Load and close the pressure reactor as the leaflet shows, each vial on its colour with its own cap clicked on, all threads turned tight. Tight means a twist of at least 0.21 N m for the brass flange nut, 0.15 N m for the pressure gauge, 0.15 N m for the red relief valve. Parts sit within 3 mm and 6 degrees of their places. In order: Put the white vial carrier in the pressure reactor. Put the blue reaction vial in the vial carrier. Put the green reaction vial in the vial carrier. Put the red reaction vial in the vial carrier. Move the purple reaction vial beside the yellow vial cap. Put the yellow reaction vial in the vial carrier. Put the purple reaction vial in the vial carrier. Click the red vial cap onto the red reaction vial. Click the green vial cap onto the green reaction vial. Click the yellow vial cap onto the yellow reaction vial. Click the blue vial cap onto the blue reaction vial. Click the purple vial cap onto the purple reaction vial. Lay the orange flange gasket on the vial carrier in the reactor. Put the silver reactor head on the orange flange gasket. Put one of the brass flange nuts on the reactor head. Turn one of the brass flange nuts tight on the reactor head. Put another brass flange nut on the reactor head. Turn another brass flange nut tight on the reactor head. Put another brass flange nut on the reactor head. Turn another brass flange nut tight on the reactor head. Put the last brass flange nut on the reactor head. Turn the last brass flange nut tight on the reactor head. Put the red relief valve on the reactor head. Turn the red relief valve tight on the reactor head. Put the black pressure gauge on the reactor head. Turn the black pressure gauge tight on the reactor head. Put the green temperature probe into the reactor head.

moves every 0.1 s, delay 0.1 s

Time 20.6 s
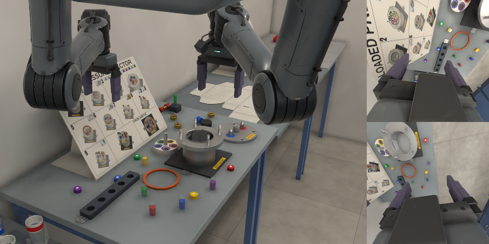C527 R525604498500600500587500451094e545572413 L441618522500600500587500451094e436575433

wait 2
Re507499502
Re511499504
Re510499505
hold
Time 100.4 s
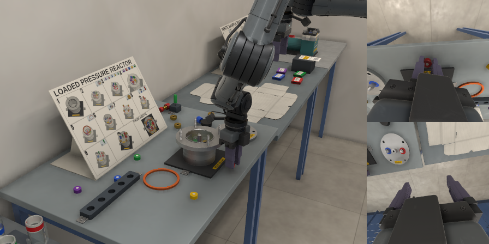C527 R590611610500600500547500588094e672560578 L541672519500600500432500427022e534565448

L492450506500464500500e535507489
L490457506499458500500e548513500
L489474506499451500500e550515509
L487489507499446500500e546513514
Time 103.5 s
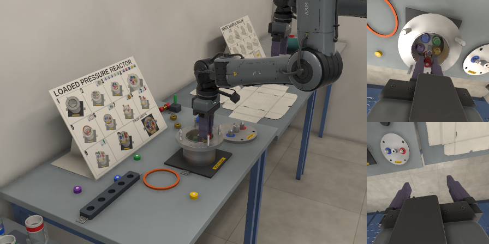C527 R590611610500600500547500588094e672560578 L520654532500600500549500587022e575575465

L500508500
L500504500
L500502500
hold
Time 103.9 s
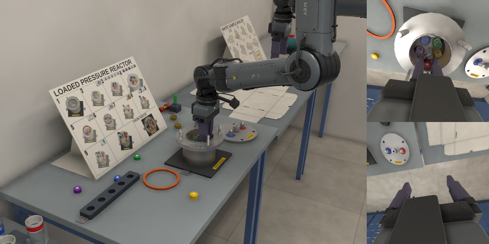C527 R590611610500600500547500588094e672560578 L519659532500600500549500587022e574575466

hold
hold
L500500500500500500510
L500500500500500500504
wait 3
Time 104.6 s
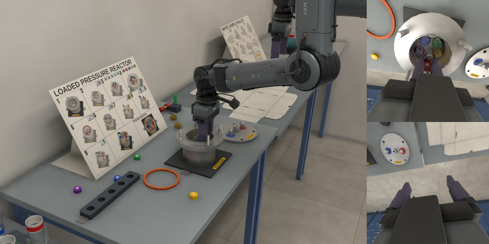C527 R590611610500600500547500588094e672560577 L519659532500600500549500587026e574575466

hold
L500499500
L500496500
L501495500500500500481
L502497499
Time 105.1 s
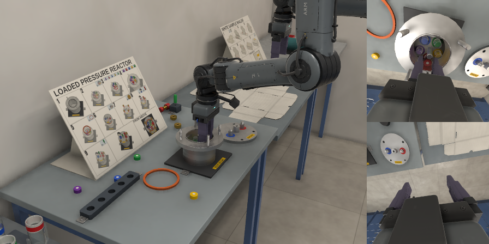C527 R590611610500600500547500588094e672560577 L519658532500600500549500587026e574575466

L503500499
L502500499
hold
hold
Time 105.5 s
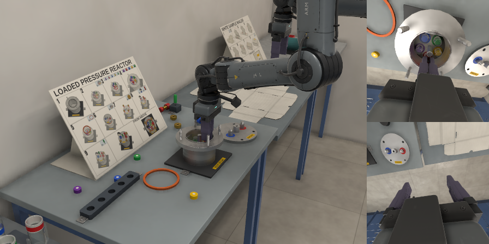C527 R590611610500600500547500588094e672560577 L521657532500600500549500587003e575575465

L500502500
L500505500
L500508500
L500509500
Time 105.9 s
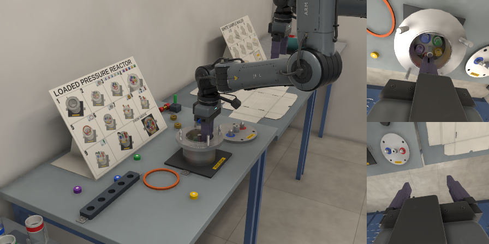C527 R590611610500600500547500588094e672560577 L520659532500600500549500587003e575575465

L500511500
L501514500
L501516500
hold
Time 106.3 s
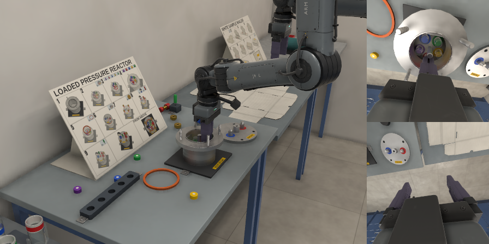C527 R590611609500600500547500588094e672560577 L520659532500600500549500587003e575575466

hold
hold
hold
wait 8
L501508500
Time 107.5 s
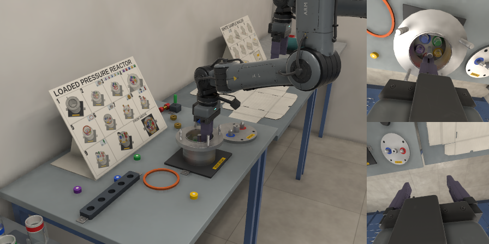C527 R590611609500600500547500588094e672560577 L520659532501600500549500587003e575575466

L501499500
L501486500
L498473500500500501535
L485469500
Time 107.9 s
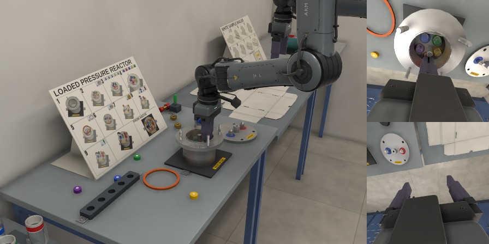C527 R590611610500600500547500588094e672560578 L521656532500600500549500587003e575575465

L472471501
L457477503
L447487503
L445505503
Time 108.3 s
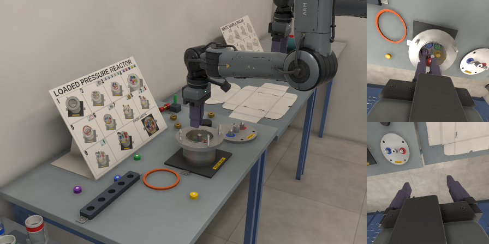C527 R590611610500600500547500588094e672560578 L509644532500600500549500587021e572576469

L449521503
L451531502
L452534502
L454534502
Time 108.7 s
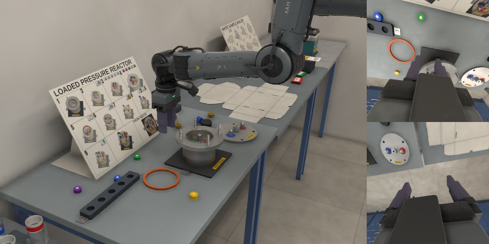C527 R590611610500600500547500588094e672560578 L486651534500600500549500587038e557576482

L458532502
L469526501
L480520500
L491515499
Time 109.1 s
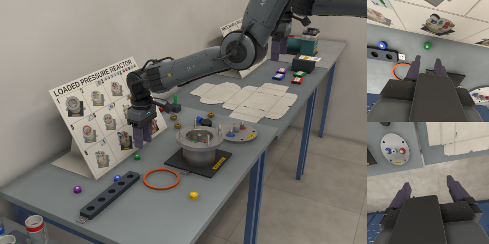C527 R590611610500600500547500588094e672560578 L468665535500600500549500587038e537570491

L497510499
L500506499
L500504500
hold
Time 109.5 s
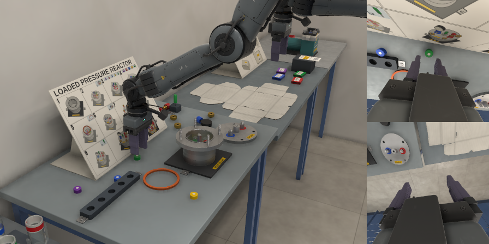C527 R590611610500600500547500588094e672560578 L465670534500600500549500587038e531568494

hold
hold
hold
L500506500
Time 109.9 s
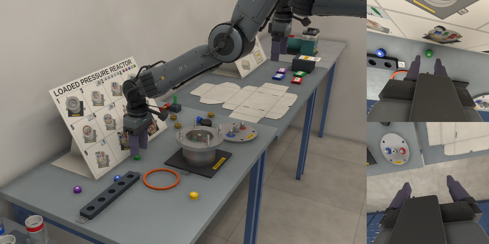C527 R590611610500600500547500588094e672560578 L465670534500600500549500587038e531567494

L500512501
L500513501
L500511501
L500507501
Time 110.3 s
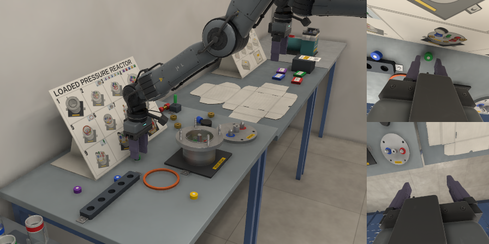C527 R590611610500600500547500588094e672560578 L465675535500600500549500587038e527565497

L500504501
hold
L500500499500500499500
L500500499500500499478
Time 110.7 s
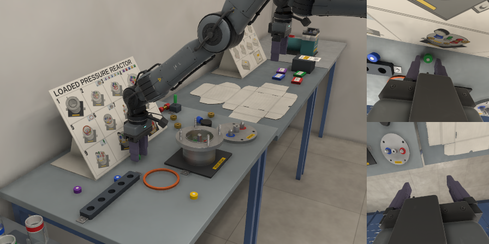C527 R590611610500600500547500588094e672560578 L465676535500600500549500587038e524563499

L500500500
hold
hold
hold
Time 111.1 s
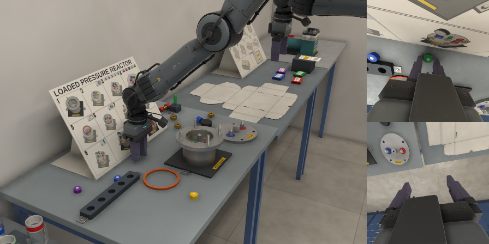C527 R590611610500600500547500588094e672560578 L465676535501600500549500587023e524562499

hold
hold
L500500500500500500494
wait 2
L500492500
L501482500
L513477500500504500500
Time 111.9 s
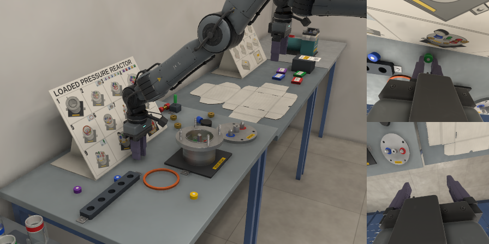C527 R590611610500600500547500588094e672560578 L465675535500600500549500587021e526564498

L524474502500508500500
L533471503500510500500
L539465504500512500500
L545461505500514500500
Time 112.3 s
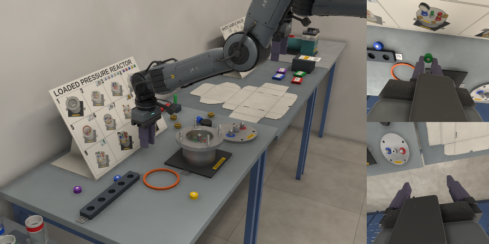C527 R590611610500600500547500588094e672560578 L474663536500600500557500582021e542573488

L549461505500515499500
L551466505500516499500
L552478505500517499500
L549492504500516499500
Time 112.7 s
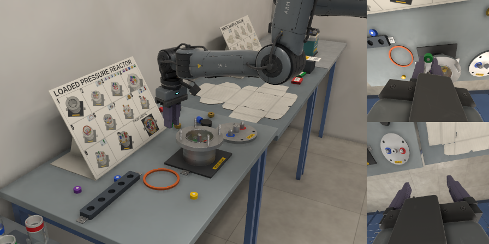C527 R590611610500600500547500588094e672560577 L495646538500600500574500567021e561576478

L538506504500512500500
L526513503500508500500
L513514501
L505511500
